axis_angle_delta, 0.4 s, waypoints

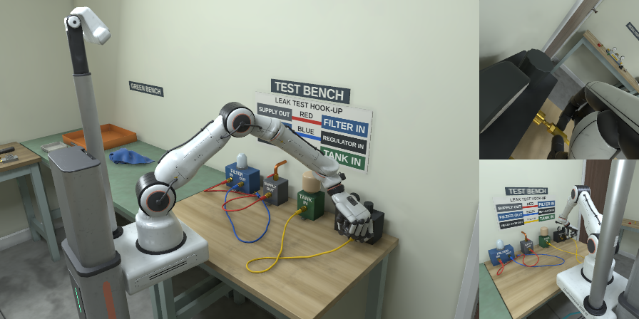R 675 -325 38, -10 -1 -100, 17 -99 0, 0, tips 25 50 154, 27 80 156, 9 64 89, -14 61 79, -31 59 73. Base. Camera -395 -1084 874, 55 75 -37, 80 -60 -3

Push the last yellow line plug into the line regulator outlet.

position: -0.5 -0.1 0.0; rotation: 0.18 -0.12 -0.98 0.2; gripper: 0.0; thumb: 0.3 1.5 -0.6; index: 0.2 -1.4 -0.8; middle: 0.0 0.0 0.0; ring: -0.1 0.0 0.0; little: 0.1 0.0 0.0
base: 0.1 0.0 0.0
